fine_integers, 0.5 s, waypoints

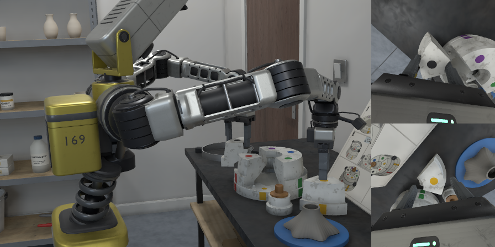R 560 -134 108, 0 0 -100, -65 -76 0, 83. L 473 200 123, 1 0 -100, 46 -89 0, 61. Base. Camera -132 -1025 464, 32 93 -20, 94 -33 -4
55996,-13418,10842,29424,-10934,-25,8324,47312,19964,12331,-30499,-7505,-166,6082,0,0,0

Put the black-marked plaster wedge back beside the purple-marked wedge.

55985,-13419,10854,29428,-10936,-16,8324,47577,14311,12547,-30715,-6464,-56,4782,-24,-6,-3
